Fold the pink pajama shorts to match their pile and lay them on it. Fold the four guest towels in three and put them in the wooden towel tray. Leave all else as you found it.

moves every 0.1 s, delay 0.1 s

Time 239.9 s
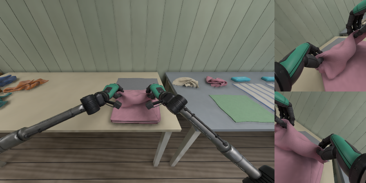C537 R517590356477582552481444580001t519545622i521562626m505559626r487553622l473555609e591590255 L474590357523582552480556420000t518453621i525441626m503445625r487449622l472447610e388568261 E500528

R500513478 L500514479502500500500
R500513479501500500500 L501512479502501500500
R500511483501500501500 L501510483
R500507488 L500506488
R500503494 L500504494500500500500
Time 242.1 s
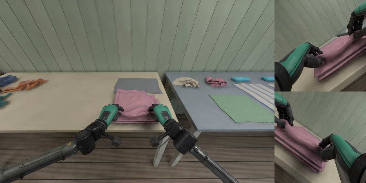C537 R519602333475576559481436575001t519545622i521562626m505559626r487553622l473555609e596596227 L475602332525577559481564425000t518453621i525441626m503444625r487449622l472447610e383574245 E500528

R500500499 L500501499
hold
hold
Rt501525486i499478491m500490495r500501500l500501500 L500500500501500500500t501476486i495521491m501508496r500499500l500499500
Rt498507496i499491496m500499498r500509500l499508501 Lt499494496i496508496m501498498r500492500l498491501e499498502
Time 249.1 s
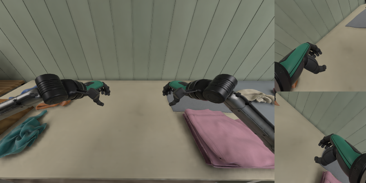C537 R537575333486596524477474594045t515517624i521577625m504577625r487578621l472580609e607577252 L459575334514596524476527407045t515483625i521423625m504423625r487423621l472421609e377552252 E500528

R502500501m500501500 Lt500501500r500499500l500499500
R509500507499501499500t500494500i500506500m500506500r500506500l501505500 L495500500499500501500t500506500i500494500m500494500r500493500l500494500
R517501515498503498500t500488500i500512500m500512500r500511500l501508501 L489500500t500507500i500493500m500493500r500492500l501496500
R526504524497505498500t500484500i500516500m500516500r500516500l500515498 L484500499498500502500t500506500l501497500
R533507529497506497500t500483500i500517500m500517500r500514500l500515495 L480500498498499503500l500497500
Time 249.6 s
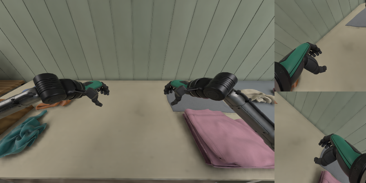C537 R541575337488597522478475594056t515511624i521583625m504583625r487583621l473585609e607576253 L457575334513596524476526407054t515488625i521418625m504418625r487417621l473417609e376551251 E500528

R535510531497506497500t500483499i500516499m500517500r500517500l500513494 L477500497497499503500
R533511532497507497500t501487499i500511499m500513500l500510495 L476501497497500503500
R530514531496507497500m500507500r500508500 L475501497497500503500l500499500
R527515531496506496500i500502500l499504498 L475501496497500503500
R525516531497505497500 L475501495497500503500
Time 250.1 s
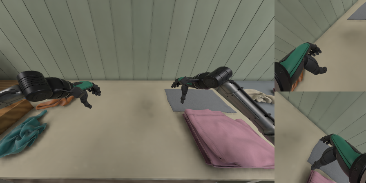C537 R558581352495599516488483598096t515488623i521605624m504606625r487605622l472603603e606574257 L445576332507598519475520405059t515491625i521416625m504416625r487415621l473413609e372546243 E500528

R523518530497505498500 L474502495497500502500
R522522530496505499500 L473503494497500501500
R521526529496504499500 L472503493497500501500
R519529529496503499500 L471503493497500501500
R517533529496503499500 L471504492497500501500
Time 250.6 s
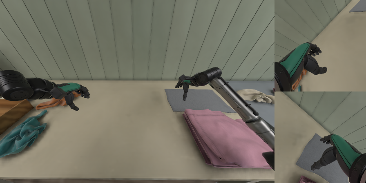C537 R571592368499600509496491600096t516488623i521604625m504606626r487607622l472604602e600573264 L431577329504599514474514404059t515491625i521416625m504416625r487415621l473413609e370537232 E500528

R516536529496503500500 L470505491497500501500
R514537527496503500500 L471505490
R510531521498502499500 L476504492498500500500
R505522515499502499500 L483503494
R502512508 L491501497
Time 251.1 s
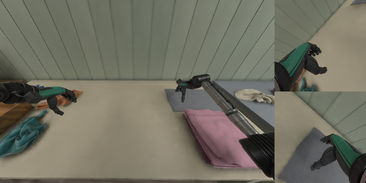C537 R579610381499600500501500600096t516488623i521604625m504606626r487607622l472604602e591572274 L416579325503599510474510404059t515491625i521416625m504416625r487415621l473413609e370528221 E500528

L497500499499500501500
hold
hold
hold
hold
hold
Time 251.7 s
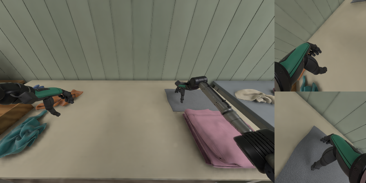C537 R580613383500600500502500600096t516488623i521604625m504606626r487607622l472604602e589572275 L414580324502600508474508404059t515491625i521416625m504416625r487415621l473413609e370527220 E500528

R499500500
hold
hold
R500499500
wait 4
E499502
E494517
E486540
E480557
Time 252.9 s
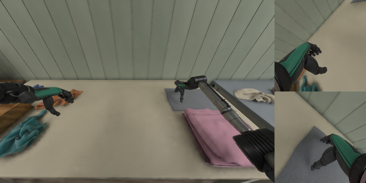C537 R578612384500600500501500600096t516488623i521604625m504606626r487607622l472604602e588572276 L413580324502600508475508404059t515491625i521416625m504416625r487415621l473413609e370527220 E500529

E481554
hold
hold
hold
hold
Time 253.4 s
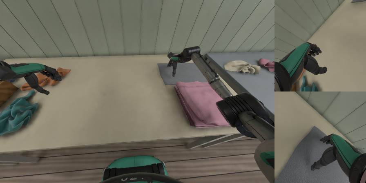C550 R566608392500600500493500600096t516488623i521604625m504606626r487607622l472604602e584567286 L406575320501600508482508402059t515491625i521416625m504416625r487415621l473413609e371522212 E495542

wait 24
R500500500
R500502500
R500506500
R500509500
R501510500
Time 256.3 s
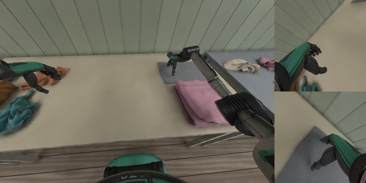C551 R565609392500600500493500600096t516488623i521604625m504606626r487607622l472604602e584567286 L405575320501600508483509402059t515491625i521416625m504416625r487415621l473413609e371522212 E495542

R501509500
R500508500
R500505500
R500504499
R500503499499499500500t499501500i500503499
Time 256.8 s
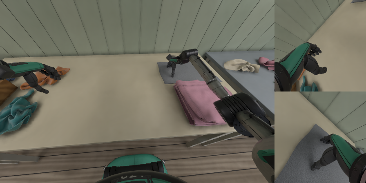C551 R566612393500600501493499600096t516487623i521604625m504606625r487607622l472604602e583568286 L405575320501600509483509402059t515491625i521416625m504416625r487415621l473413609e371522213 E495542

R500503500
hold
hold
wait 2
R494503499
R487502498t500502500
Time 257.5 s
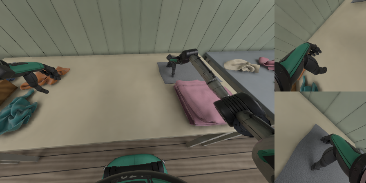C551 R566612393500600501492499600096t515487623i521606624m504606625r487607622l472604602e583568286 L405575320501600508483509402059t515491625i521416625m504416625r487415621l473413609e371522213 E495542

R479503498499499500500i500499500
R473503497
R470502496499498500500t501502500
R470503496t502502500
R470503496t502503501
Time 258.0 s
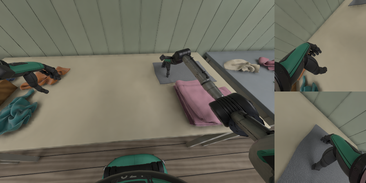C551 R554612392500600500491500600096t514490622i521606624m503607625r487607622l472604602e580570286 L405575320501600508483509402059t515491625i521416625m504416625r487415621l473413609e371522212 E495542

R470502496499499500500m501499500
R469503496499498500500
R470503496m501498500
R470503495499498501500t502501500
R470503495
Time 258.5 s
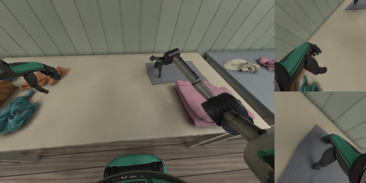C551 R539613390500600500489500599096t515491623i521606624m504606625r487607622l472604602e574571288 L405575320501600508483509402059t515491625i521416625m504416625r487415621l473413609e371522213 E495542

R470503495500497500500m501499501
R470503494500496500500
R469502494499494500500t503501501i501500500
R469502493499493500500m502499501
R469503493499493500500
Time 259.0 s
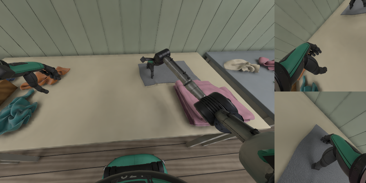C551 R524612388500600500482500598096t516491623i521606624m504606625r487607622l472604602e568572289 L405575320501600508483509402059t515491625i521416625m504416625r487415621l473413609e371522213 E495542

R469503492499494500500t501501500
R469503491499494500500i499500500
R470503491500493500500
R471503490500493500500m501498500
R472503490499493501500
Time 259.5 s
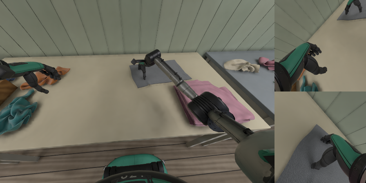C551 R509612384501600501471499596096t516492623i521606624m505607626r487607622l472604602e562573290 L405575320501600508483509402059t515491625i521416625m504416625r487415621l473413609e371522212 E495542

R474503489499493501500
R476503489499492500500t500501500m500499500
R478503488499490500500
R479503488499489500500
R480502486499488500500m501500501
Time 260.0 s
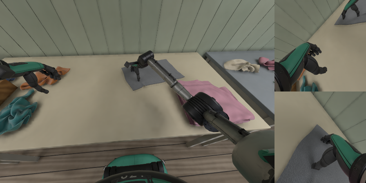C551 R497613379500600500457500590096t515492623i521606624m504606625r487607622l472604602e557574290 L405575320501600508483509402059t515491625i521416625m504416625r487415621l473413609e371522212 E495542

R480502484499488500500t501501501
R482503483499488500500
R483503481499488500500
R484503480499488500500t501500500
R485503480499488500500
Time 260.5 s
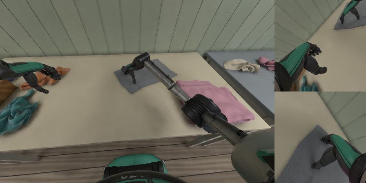C551 R487612371500600500439500580096t515492624i521606624m504607626r487607622l472604602e556575289 L405575320501600508483509402059t515491625i521416625m504416625r487415621l473413609e371522212 E495542

R486503479499488500500
R487503478499489500500m501498500
R490503481499491500500
R494503486499493500500
R497503492
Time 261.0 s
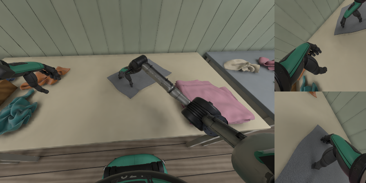C551 R481612361500600501426500567096t515492623i521606624m504606625r487607622l472604602e557578287 L405575320501600508483509402059t515491625i521416625m504416625r487415621l473413609e371522212 E495542

R499503496499498500500t502500500
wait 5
Rm501500500
hold
hold
Rt501501500
hold
hold
hold
hold
Rm501499501
hold
Rt500501501
Rm501500501
hold
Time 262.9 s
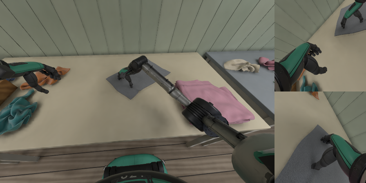C551 R480612360500600500424499565096t516492623i521606624m504606625r487607622l472604602e557578286 L405575320501600508483509402059t515491625i521416625m504416625r487415621l473413609e371522212 E495542

hold
Rm501500500
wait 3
Rm501500500
Rt500500499
hold
Rm501500500
Rt500501501
Rm501500500
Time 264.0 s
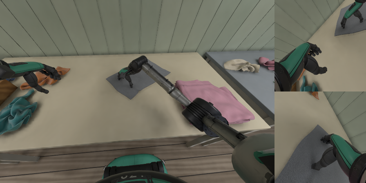C551 R480612360500600500424499565096t516491623i521606624m504606625r487607622l472604602e557578286 L405575320501600508483509402059t515491625i521416625m504416625r487415621l473413609e371522212 E495542

hold
Rt501500500
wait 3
Rm501500500
R499503498
R498503493500497500500
R496502486500494500500
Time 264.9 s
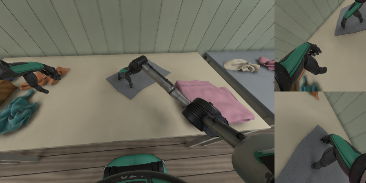C551 R480612360500600500424500565096t516492623i521606624m504606625r487607622l472604602e557578286 L405575320501600508483509402059t515491625i521416625m504416625r487415621l473413609e371522212 E495542

R495502479499492500500
R495503474499490500500
R497503471499489499500
R498503470499488499500
R499503471499488500500
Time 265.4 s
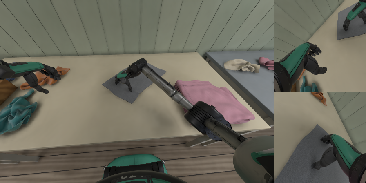C551 R478612350500600500416500554096t515492623i521606624m504607625r487607622l472604602e561581284 L405575320501600508483509402059t515491625i521416625m504416625r487415621l473413609e371522212 E495542

R500502472499488500500
R501502472499488500500
R502503472499489500500m500498501
R504503472499489500500
R506503472499489499500
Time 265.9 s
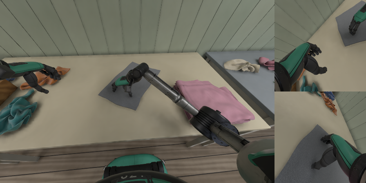C551 R478612336500600501406499535096t515492623i521606624m504607625r487607622l472604602e566583280 L405575320501600508483509402059t515491625i521416625m504416625r487415621l473413609e371522212 E495542

R507503473499489499500
R509503473499489499500
R512503473499489499500
R515503473499489500500
R517503474498489500500m501498501
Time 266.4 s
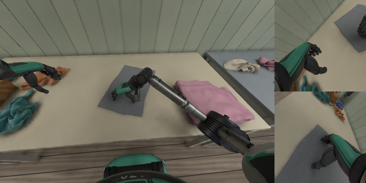C551 R482612322500600501401500517096t515492623i521606624m504607625r487607622l472604602e573585276 L405575320501600508483509402059t515491625i521416625m504416625r487415621l473413609e371522212 E495542

R518503475498489499500m501497501
R519503475499490499500t502500500
R520503476499490499500
R517502480499491499500
R513503485499494499500
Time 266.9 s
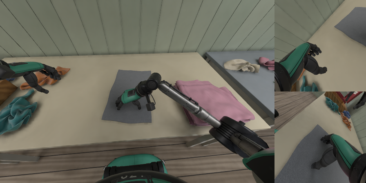C551 R491612310499600501400499499096t516492623i521606624m504607626r487607622l472604602e583585270 L405575320501600508483509402059t515491625i521416625m504416625r487415621l473413609e371522212 E495542

R507503492499497499500
R504503497m502497500
hold
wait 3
Rt500500499m500497501
hold
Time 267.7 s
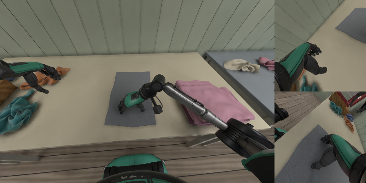C551 R494612306500600500400500493096t516492623i521606624m505606625r487607622l472604602e586584268 L405575320501600508483509402059t515491625i521416625m504416625r487415621l473413609e371522212 E495542

Rt500501500
R501502499t500500501
Rm500497501
hold
hold
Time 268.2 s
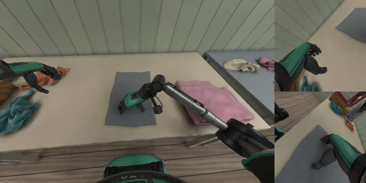C551 R494612306499600500400499493096t516492623i521606624m504606625r487607622l472604602e587584268 L405575320501600508483509402059t515491625i521416625m504416625r487415621l473413609e371522212 E495542

hold
Rt500500499
hold
hold
Rt500501501
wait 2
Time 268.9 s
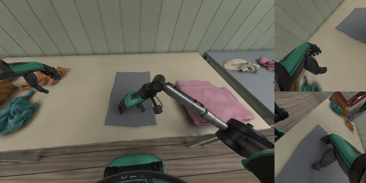C551 R494612306499600500400499493096t516492623i521606624m504606625r487607622l472604602e587584268 L405575320501600508483509402059t515491625i521416625m504416625r487415621l473413609e371522212 E495542

hold
Rt500500499
hold
hold
Rt500501500
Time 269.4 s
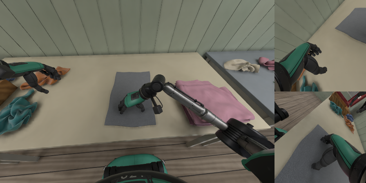C551 R494612306499600500400499493096t516492622i521606624m504607625r487607622l472604602e586584268 L405575320501600508483509402059t515491625i521416625m504416625r487415621l473413609e371522212 E495542

hold
hold
hold
Rt501501501
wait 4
R502495500499502499500t499510503i500491502m500495500r500497500l500498501 L511503501t500497500i500503500m500503500r500503500l500504500
R503488500499505499500t499514502i500486502m500491500r500491500l500494503 L523507502500500499500t500495500i500505500m500504500r500505500l500505500
R503481501500508499500t499514501i500485501m500488500r500488500l500492504 L534511503499500499500m500504500
R504479502500511499500t500507499i500489500m500488500r500488500 L538513504498499499500t500491499i500504500
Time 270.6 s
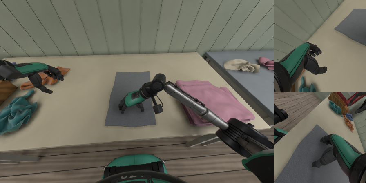C551 R494610306500600499400500496084t515500625i521598625m504601625r487603622l472602604e587584269 L410576320502600508483509402055t515488625i521419625m504418625r487418621l473417609e370523214 E495542

R506484502500514500500t500506499i501489500m500488500r500488500l501496502 L537513504t500499500i500501500
R507491503499515500500t500507499i501490500m500488500r500488500l501493503 L532511503499500499500
R509495503499516500500t500504500i500496500m500490500r500489500l501488503 L529509502499500499500
R509495504499516501500t500504500i500497500m500495500r500495500l500490502 L527508502499500499500
R510496505499516501500t500505500i500496500r500497500l500492500 L526508502499500499500
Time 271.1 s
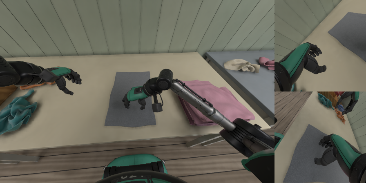C551 R498603307501600499402501521054t515513624i521581626m504582625r487583622l473589609e590583267 L428582321504600506483506402049t515485625i521421625m504420625r487420621l473418609e370535227 E495542

R511497506499516500500t501520497i500488499m500496499 L524508502499499499500
R512497507500517500500t500501500i500498500m500499500 L523507501499499499500e505515518
R513497507500516500500t500495500i500503500 L522507501e506513518
R513498507499516500500 L521506501499500500500e506513518
R512498507499516500500i500503500 L520507501498500499500
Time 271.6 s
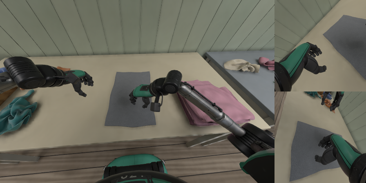C551 R504601310499600498413500549043t515519624i521576625m504579625r487580622l473581609e594582263 L441586322505600504485505401049t515486625i521421625m504420625r487420621l473418609e372545237 E495542

R512498507500517501500 L519507501
R512498507500516501500 L518507501499500499500
R511499507499516500500 L518508500
R511499507499516500500 L518508500499499499500
R509499507499516500500 L517509501498499499500
